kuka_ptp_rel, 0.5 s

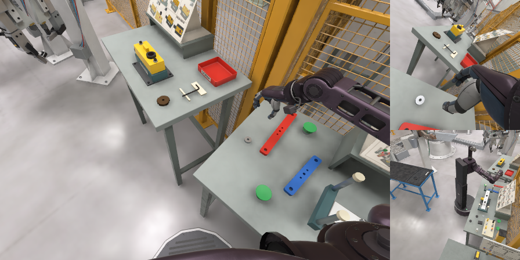R joints 44 73 -50 106 75 -51 3, 487 -297 145, 1 1 -100, 90 44 1, 46, tips 13 10 104, 19 69 105, 5 69 105, -8 34 56, -17 33 50. Torso joints 722. Base. Head -8 55. Camera 122 -13 604, 57 -8 -82, -14 -99 0

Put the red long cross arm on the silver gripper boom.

PTP_REL {A1 -1.96, A2 -7.19, A3 -0.32, A4 -28.43, A5 17.49, A6 -3.77, A7 -41.01}
GRIP(46.2)
